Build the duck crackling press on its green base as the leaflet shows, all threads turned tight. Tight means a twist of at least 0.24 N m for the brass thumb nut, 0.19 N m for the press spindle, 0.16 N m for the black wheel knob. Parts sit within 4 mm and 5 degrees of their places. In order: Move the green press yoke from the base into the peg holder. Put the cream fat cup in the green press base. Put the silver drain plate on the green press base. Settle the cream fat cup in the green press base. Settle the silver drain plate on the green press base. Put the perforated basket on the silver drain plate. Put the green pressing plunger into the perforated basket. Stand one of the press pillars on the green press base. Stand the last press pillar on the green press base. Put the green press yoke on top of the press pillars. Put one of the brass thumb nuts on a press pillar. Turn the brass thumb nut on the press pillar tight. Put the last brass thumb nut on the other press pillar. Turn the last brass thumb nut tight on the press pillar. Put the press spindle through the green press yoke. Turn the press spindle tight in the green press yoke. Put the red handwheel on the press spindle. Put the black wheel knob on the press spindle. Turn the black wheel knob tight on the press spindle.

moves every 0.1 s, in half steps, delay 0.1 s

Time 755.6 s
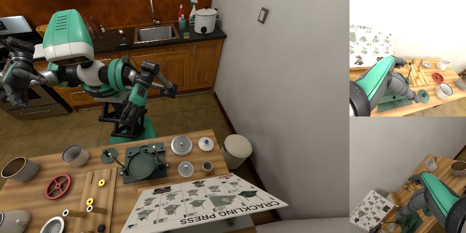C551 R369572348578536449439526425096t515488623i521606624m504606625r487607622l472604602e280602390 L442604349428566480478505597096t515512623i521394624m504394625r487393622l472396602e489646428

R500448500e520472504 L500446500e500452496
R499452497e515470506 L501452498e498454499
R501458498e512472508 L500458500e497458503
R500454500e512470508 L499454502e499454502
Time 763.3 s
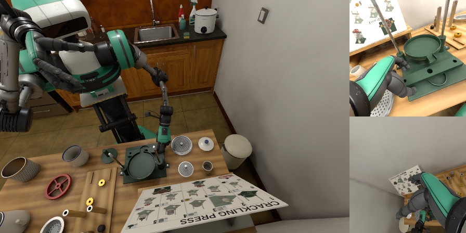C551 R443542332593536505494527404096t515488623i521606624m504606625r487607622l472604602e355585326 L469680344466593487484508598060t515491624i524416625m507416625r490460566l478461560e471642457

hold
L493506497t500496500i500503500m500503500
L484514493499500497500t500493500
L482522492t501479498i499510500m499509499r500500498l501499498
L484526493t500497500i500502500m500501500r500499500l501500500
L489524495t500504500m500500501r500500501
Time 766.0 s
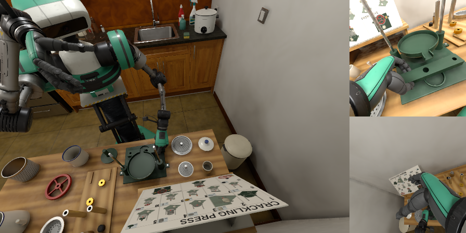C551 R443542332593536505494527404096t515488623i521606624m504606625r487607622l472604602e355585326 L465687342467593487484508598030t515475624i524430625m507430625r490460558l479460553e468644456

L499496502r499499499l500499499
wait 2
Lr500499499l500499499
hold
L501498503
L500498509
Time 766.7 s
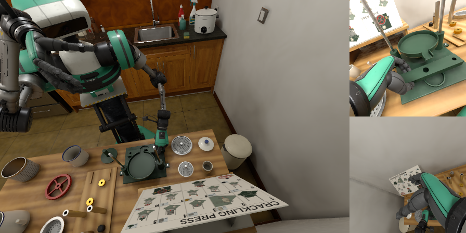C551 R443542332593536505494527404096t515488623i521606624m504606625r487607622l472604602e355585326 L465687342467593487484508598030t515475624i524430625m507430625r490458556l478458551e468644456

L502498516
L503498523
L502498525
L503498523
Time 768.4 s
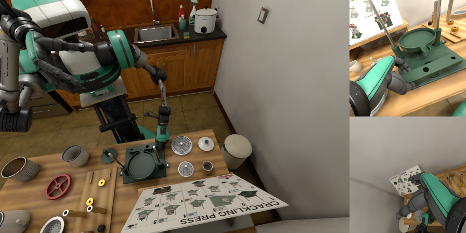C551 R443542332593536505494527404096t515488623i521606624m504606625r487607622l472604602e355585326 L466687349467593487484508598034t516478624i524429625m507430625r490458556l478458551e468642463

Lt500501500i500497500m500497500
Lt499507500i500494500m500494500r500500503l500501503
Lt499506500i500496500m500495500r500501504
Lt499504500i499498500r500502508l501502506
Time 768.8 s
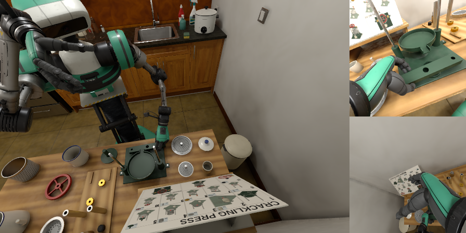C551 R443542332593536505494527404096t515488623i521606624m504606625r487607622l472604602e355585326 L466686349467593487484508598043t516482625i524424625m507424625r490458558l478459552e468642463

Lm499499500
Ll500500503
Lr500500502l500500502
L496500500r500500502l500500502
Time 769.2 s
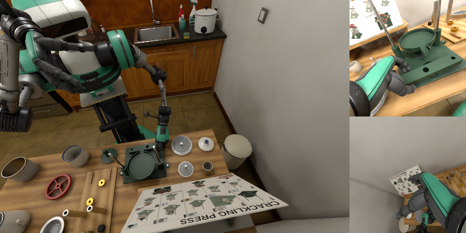C551 R443542332593536505494527404096t515488623i521606624m504606625r487607622l472604602e355585326 L466687349467593487484508598046t515484624i524423625m506422625r490460564l478460557e468642463

L486500498
L471500496
L461498494
L458498492
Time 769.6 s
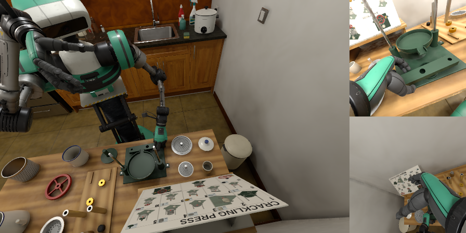C551 R443542332593536505494527404096t515488623i521606624m504606625r487607622l472604602e355585326 L462687348467593487484508598046t515484624i523423625m506422625r490460566l478461559e467643462

L461500494
L469500495
L479500497
L488498497
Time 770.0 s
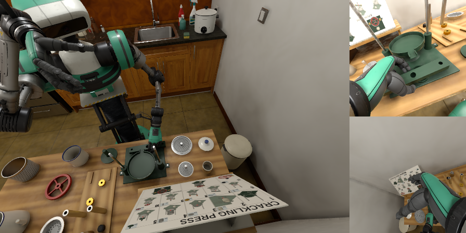C551 R443542332593536505494527404096t515488623i521606624m504606625r487607622l472604602e355585326 L455687347467593487484508598046t515484624i523423625m506422625r490460566l478461559e464645462

hold
hold
L500500500
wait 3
L500500500
hold
hold
L500500500
hold
Lt500497500i500502500m500503500
Lt500491500i500508500m500508500
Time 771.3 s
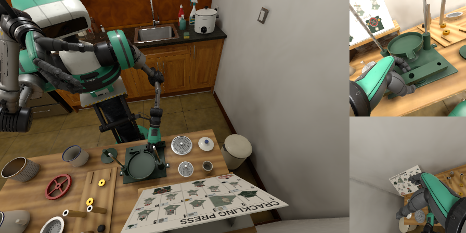C551 R443542332593536505494527404096t515488623i521606624m504606625r487607622l472604602e355585326 L454687347467593487484508598046t515484624i523423625m506422625r490460566l478461559e463646461

Lt500488500i500512500m500512500
Lt500497500i500501500m500501500
Lt501486497i499506499m500505498r500500498l501500499
Lt502473491i498512496m500511495r500500497l501500497
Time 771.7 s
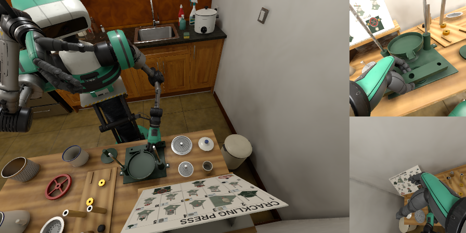C551 R443542332593536505494527404096t515488623i521606624m504606625r487607622l472604602e355585326 L454687347467593487484508598033t515478625i524429626m506430626r490460566l478461559e463646461

Lt503465486i498517495m499516493
Li498517495m499516494r500500497
Lt504466486i498519494m499518493r500500497l500500498
Lt504466487l500500498
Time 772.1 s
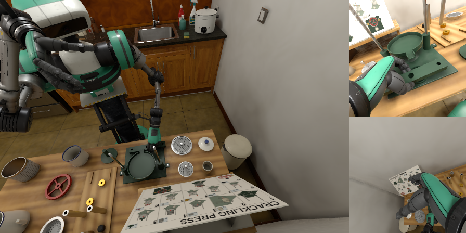C551 R443542332593536505494527404096t515488623i521606624m504606625r487607622l472604602e355585326 L454687347467593487484508598030t515475624i523429625m506430625r490460562l479461556e463646461

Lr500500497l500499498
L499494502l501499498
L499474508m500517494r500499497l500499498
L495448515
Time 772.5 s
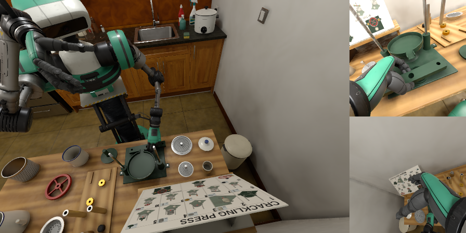C551 R443542332593536505494527404096t515488623i521606624m504606625r487607622l472604602e355585326 L454687347467593487484508598030t515475624i522430625m505430625r490460559l479460553e463645462

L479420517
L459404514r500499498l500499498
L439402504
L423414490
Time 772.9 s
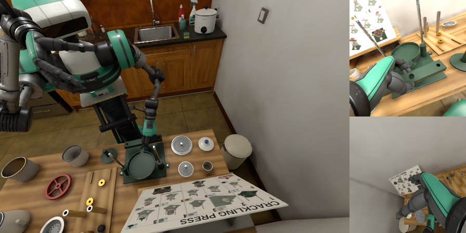C551 R443542333593536505494527404096t515488623i521606624m504606625r487607622l472604602e355585326 L449670350467593486484509598007t516460620i522440622m506437623r490459557l478459551e464644464

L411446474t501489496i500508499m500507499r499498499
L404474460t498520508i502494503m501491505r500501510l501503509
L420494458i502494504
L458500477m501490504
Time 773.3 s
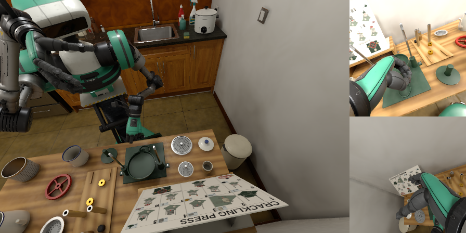C551 R443542332593536505494527404096t515488623i521606624m504606625r487607622l472604602e355585326 L430660344467593487484508598001t516458621i523441624m506442623r490459561l479461555e460649454

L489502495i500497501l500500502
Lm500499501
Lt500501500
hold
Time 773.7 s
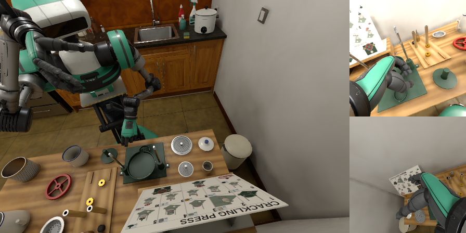C551 R443542333593536505494527404096t515488623i521606624m504606625r487607622l472604602e355585326 L427661343467593487484508598020t515470624i523436625m507435625r490460566l479461560e457650449

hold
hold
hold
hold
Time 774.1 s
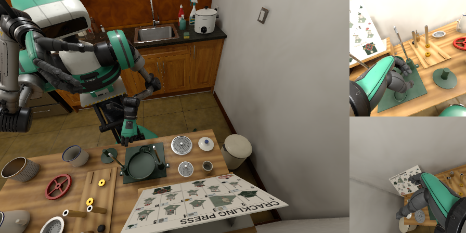C551 R443542332593536505494527404096t515488623i521606624m504606625r487607622l472604602e355585326 L427661342467593487484508598020t515470624i523436625m507436626r490460566l479461560e458650450

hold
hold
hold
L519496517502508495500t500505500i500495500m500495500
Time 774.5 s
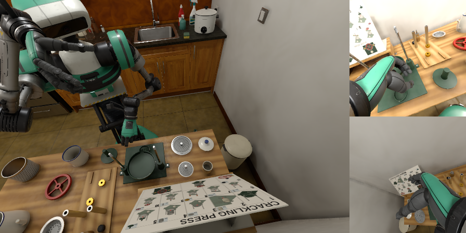C551 R443542332593536505494527404096t515488623i521606624m504606625r487607622l472604602e355585326 L427661342467593487484508598020t515470624i523436625m507436626r490460566l479461560e458650450

L543496537505516489500t500511500i500490500m500489500
L568494559509526484500t500516500i500485500m500485500
L583496574511532481500t500518500i500483500m500483500
L591494582512536479500t500518500i500482500m500483500
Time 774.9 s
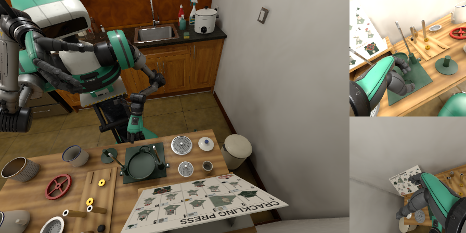C551 R443542332593536505494527404096t515488623i521606624m504606625r487607622l472604602e355585326 L438660351474596495498505600045t515483624i523423626m507423626r490460566l479461560e466646454

L590496584512536479500t500518500i500482500m500482500e559430568
L588498583512536479500t500518499i500486500m500482499e547430567
L585506584512538477500t500515498i500488499m500485499e536430562
L583518583513540475500i500492499e525436557
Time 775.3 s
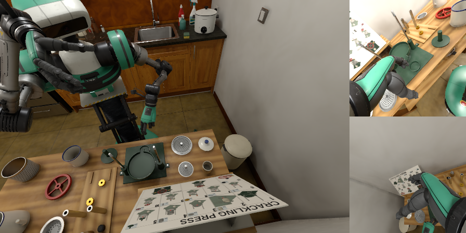C551 R443542332593536505494527404096t515488623i521606624m504606625r487607622l472604602e355585326 L457659369490599506523496597090t515506624i523402626m507400625r490460566l479461560e478632468

L581530580514542473500i500494499e513446550
L577546578515546472500e505454542
L574558579516548470500e501458538
L572564580516548468500e495466535
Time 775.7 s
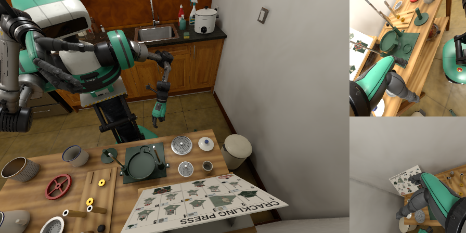C551 R443542332593536505494527404096t515488623i521606624m504606625r487607622l472604602e355585326 L474667385513598515550481584096t515512623i523395625m507394625r490460566l479461560e482620479

L570566579516548468500
L568570574516548468500
L562576567516548470500
L551588553516548470500
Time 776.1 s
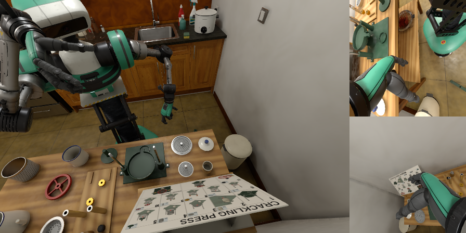C551 R443542332593536505494527404096t515488623i521606624m504606625r487607622l472604602e355585326 L490681401540590516568459560096t515512623i523395625m507394625r490460566l479461560e480614486

L539600539516546470500
L527610523515546472500e520508470
L518618513513546471500e502542466
L515624506513546471500e482568468
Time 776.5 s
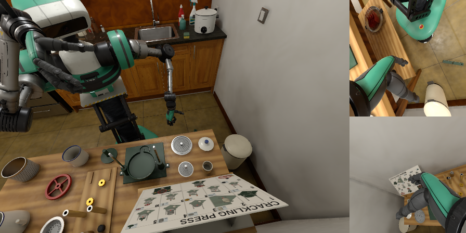C551 R443542332593536505494527404096t515488623i521606624m504606625r487607622l472604602e355585326 L499702408562578508573439530096t515512623i523395625m507394625r490460566l479461560e484612484

L511628505512546473500e465580469
L512628503512546473500
L510626502510546474500
L508610501509540475500
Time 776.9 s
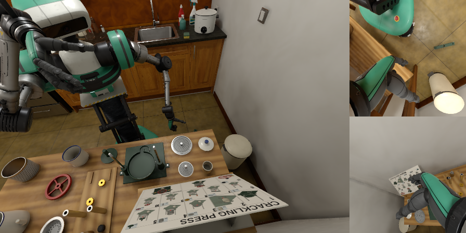C551 R443542332593536505494527404096t515488623i521606624m504606625r487607622l472604602e355585326 L503728409577563492563423500096t515512623i523395625m507394625r490460566l479461560e478627477

L505592502509534480500
L504568502506526485500
L502546501504518491500
L500524500
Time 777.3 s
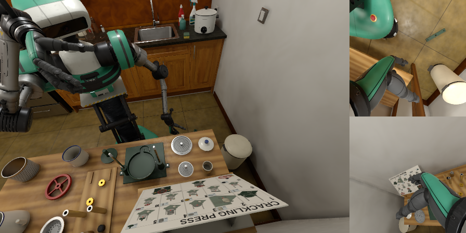C551 R443542332593536505494527404096t515488623i521606624m504606625r487607622l472604602e355585326 L505745409582553478550415482096t515512623i523395625m507394625r490460566l479461560e470638469

hold
hold
hold
hold
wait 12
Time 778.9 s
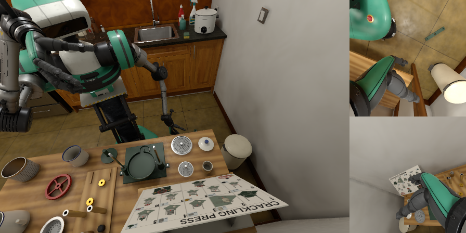C551 R443542332593536505494527404096t515488623i521606624m504606625r487607622l472604602e355585326 L505747409582552476549415481096t515512623i523395625m507394625r490460566l479461560e469640468

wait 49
B500501500
B498505500
B497510500
B495515500
B493520500
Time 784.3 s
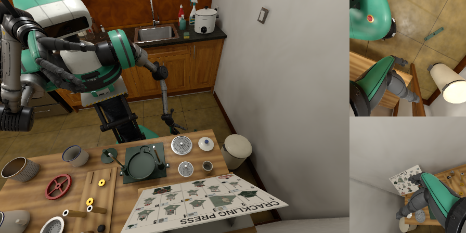C551 R444542334593536505494528404096t515488623i521606624m504606625r487607622l472604602e357585328 L507747410582552476549415481096t515512623i523395625m507394625r490460566l479461560e471640469

B491526500
B490530501
B489534501
B488538500
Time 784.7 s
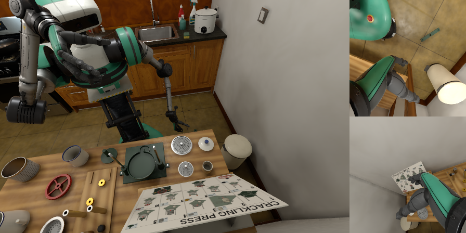C551 R453542343593536505494527404096t515488623i521606624m504606625r487607622l472604602e365585335 L515747419582552477549415481096t515512623i523395625m507394625r490460566l479461560e478640477

B487542500
B485544501
B484547501
B484549500
